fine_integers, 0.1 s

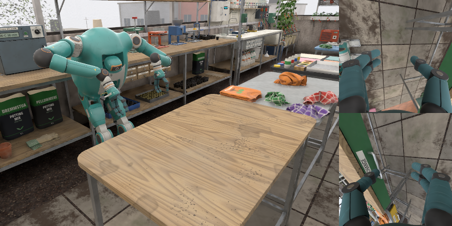R 506 -193 791, 56 12 -82, -83 4 -56, 70, tips 0 -44 145, 12 43 147, -12 43 147. L 362 254 780, 28 4 -96, 96 6 28, 66, tips 0 42 146, 12 -41 147, -12 -42 147. Base. Camera 1581 -898 1317, -65 65 -39, 71 70 -1
50604,-19343,79088,-18290,18397,-4437,6992,0,-4410,14547,1152,4289,14691,-1151,4295,14687,36196,25379,78001,20080,21517,3295,6640,0,4224,14555,1151,-4095,14725,-1152,-4156,14705,0,0,0

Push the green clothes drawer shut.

47770,-21144,79365,-18392,18763,-4014,7903,0,-4810,14547,1152,4689,14691,-1151,4695,14687,36195,25370,78012,20085,21539,3298,7567,0,4625,14555,1151,-4495,14725,-1152,-4456,14705,15,4,2
